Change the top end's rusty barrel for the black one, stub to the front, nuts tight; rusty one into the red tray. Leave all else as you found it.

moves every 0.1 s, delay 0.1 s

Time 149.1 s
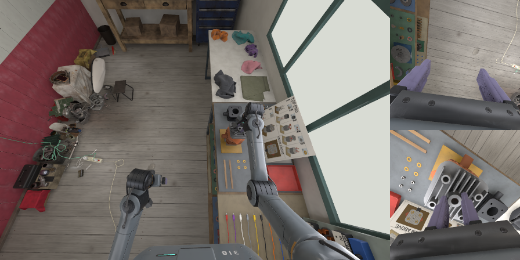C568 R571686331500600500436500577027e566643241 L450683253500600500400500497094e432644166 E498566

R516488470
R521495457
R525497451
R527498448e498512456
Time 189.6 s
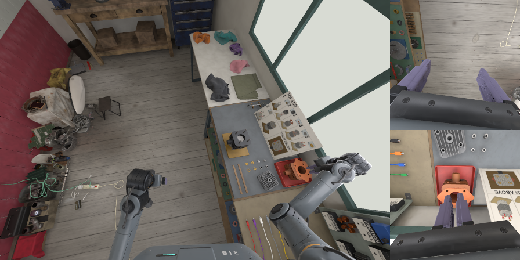C566 R662689273500600500462500593012e589647221 L450683254500600500400500496094e434644167 E498566

B474470523
B476472521
B479475519
B481479517
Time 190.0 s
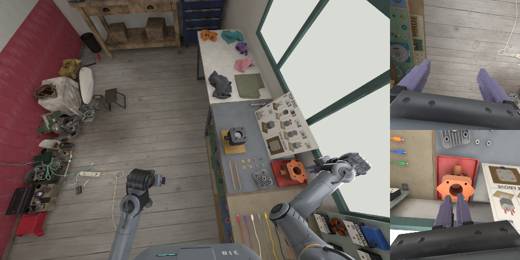C566 R663687275500600500462500593012e590644223 L451680256500600500400500496094e435642169 E498566

B484482514
B486485512
B489488509
B492492507
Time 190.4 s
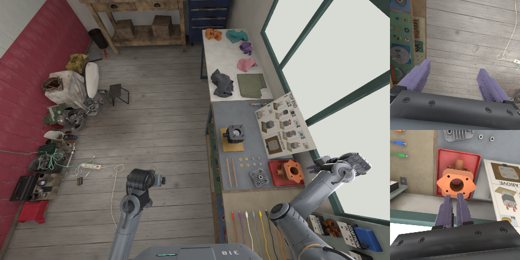C566 R661690273500600500463500593012e587648222 L450684257500600500400500497094e432645170 E498566

B496495504
hold
hold
hold
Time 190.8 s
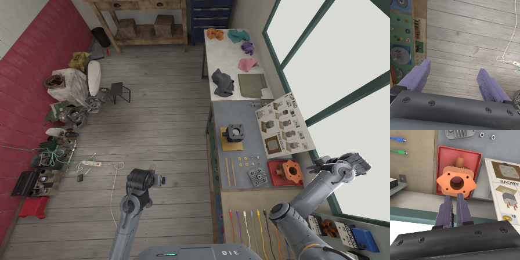C567 R664689271500600500462500593012e591647220 L453683253500600500400500496094e436645165 E498566

hold
hold
R502509501500493500540
R504521503500484500540
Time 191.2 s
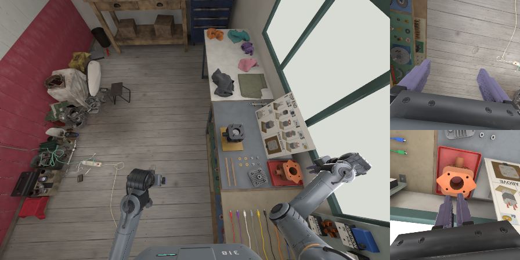C567 R664690271500600500462500593012e591647220 L453683253500600500400500496094e436645165 E498566

R506535504500473500540
R507544505500464500540
R506542504500457500540
R504535502500454500540
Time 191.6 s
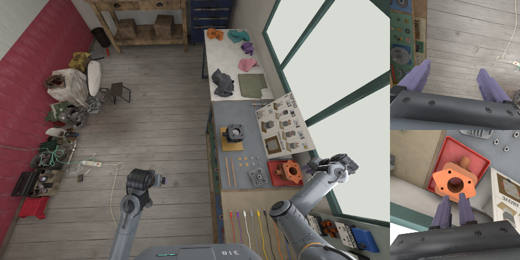C567 R666704273500600500430500572026e592646222 L453683253500600500400500496094e436645165 E498566

R501530500501455500540
R500526499501459500537
R500518500501470499500
R500510500500482499500
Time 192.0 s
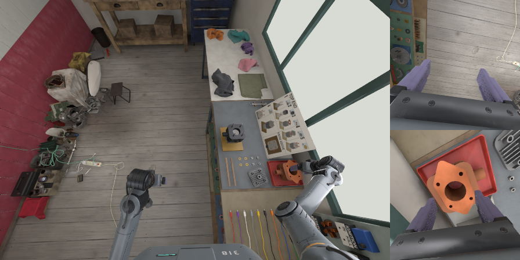C567 R667718274499600500401499512084e597645221 L453683253500600500400500496094e436645165 E498566

R500505500500492500500
hold
hold
R500500500500500500500
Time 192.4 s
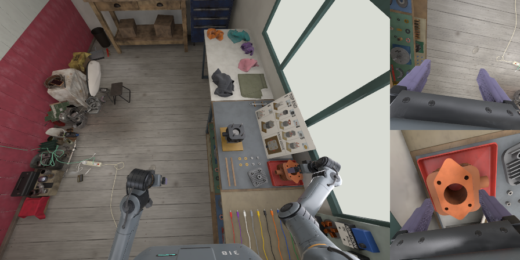C567 R667720274500600500400500496092e598644221 L453683253500600500400500496094e436645165 E498566

R499501500
R499506500
R499511500
R500513500
R500511500
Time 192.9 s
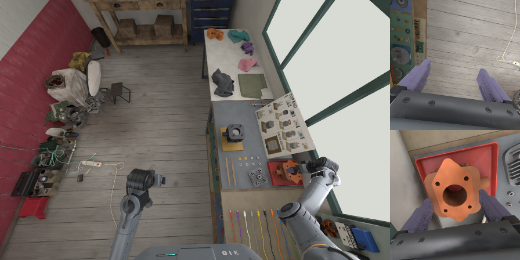C567 R667723274500600500400500495092e599644221 L453683253500600500400500496094e436645165 E498566

R500509500
R500508500
hold
hold
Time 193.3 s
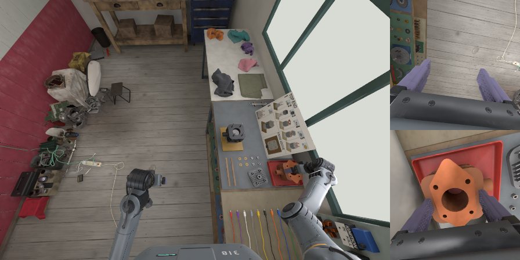C567 R667727274500600500400500496091e601643221 L453683253500600500400500496094e436645165 E498566

R499503500
hold
R498503500500500500484
R498502500
R498501500
hold
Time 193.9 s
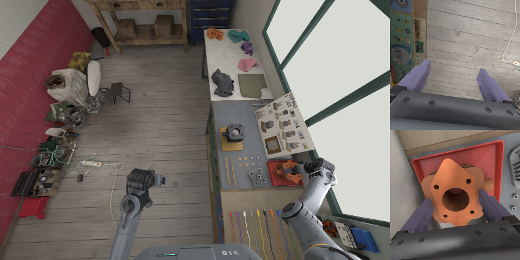C567 R667727274500600500400500496092e601643221 L453683253500600500400500496094e436645165 E498566

hold
R500501500
hold
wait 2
R500494500
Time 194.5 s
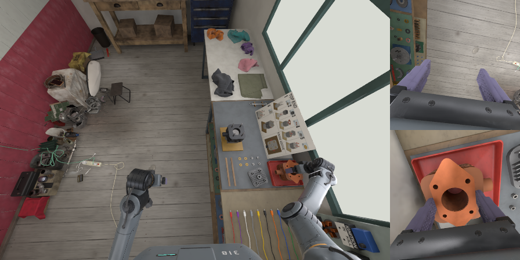C567 R667727274500600500400500496080e600643221 L453683253500600500400500496094e436645165 E498566

R499487500
R496479502
R490474505500501500500
R475476513500503500500
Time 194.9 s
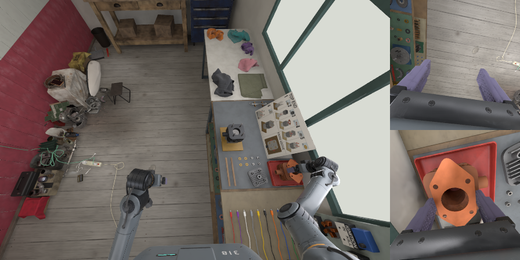C567 R666720274500600500400500496080e598645220 L453683253500600500400500496094e436645165 E498566

R460481520500504501500
R451485527500505501500
R451486532500505500500
R454487537500505500500
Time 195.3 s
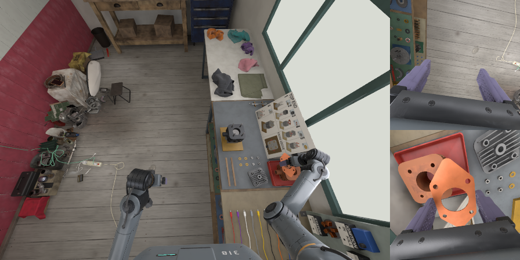C567 R648712284500600500400500503080e586648220 L453683253500600500400500496094e436645165 E498566

R457488541500505500500
R461488545500505501500
R463488547500505501500
R464487547500505500500
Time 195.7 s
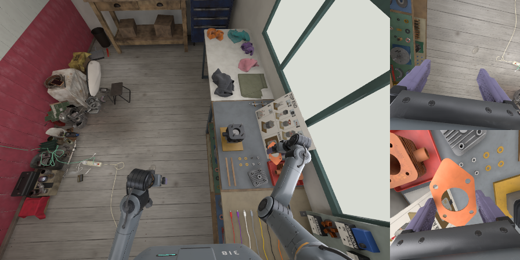C567 R629706302500600500401500510080e580649225 L453683253500600500400500496094e436645165 E498566

R463485546500504500500
R464481545500503500500
R465476543
R465476538501499500500
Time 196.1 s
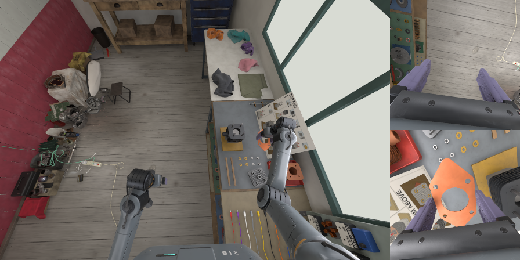C567 R613699322500600499401500516080e580645236 L453683253500600500400500496094e436645165 E498566

R464480531501497501500
R461488521500495501500
R459494514500493500500
R457499509500491500500
